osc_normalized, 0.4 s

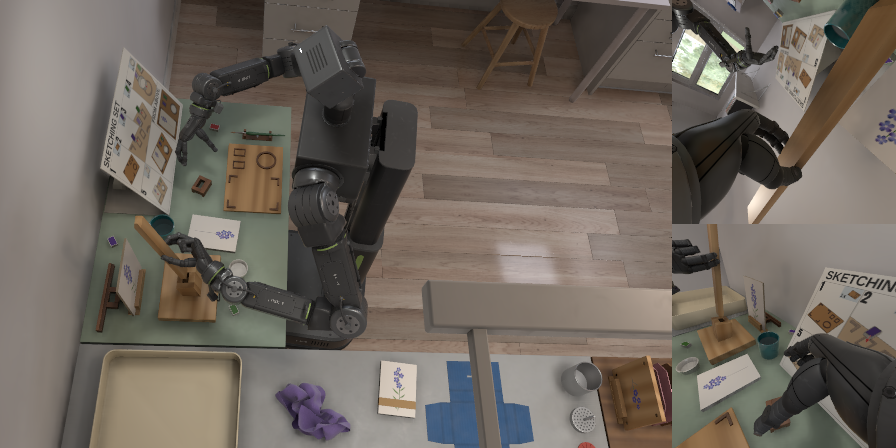R 412 -71 170, -40 47 -79, 79 61 -5, 81, tips 13 -10 103, 18 89 104, 3 90 105, -11 90 102, -24 88 86. L 414 282 276, 98 11 17, -12 99 0, 25, tips 13 -18 105, 20 -56 105, 5 -56 105, -8 -36 47, -17 -33 44. Base. Camera 124 874 1712, -8 -46 -89, -98 -10 14

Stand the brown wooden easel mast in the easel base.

[0.000, 0.000, 0.000, 0.000, 0.000, 0.000, -1.00, 0.000, 0.000, 0.000, 0.000, 0.000, 0.000, 0.000, 0.000, 0.000, 0.000, 0.000, 0.000, 0.000, 0.000, 0.000, -0.021, -0.002, -0.091, 0.011, -0.022, 0.012, 0.75, 0.000, 0.000, 0.000, 0.000, 0.000, 0.000, 0.000, 0.000, 0.000, 0.000, 0.000, 0.000, 0.000, 0.000, 0.000, 0.000, 0.000, 0.000]
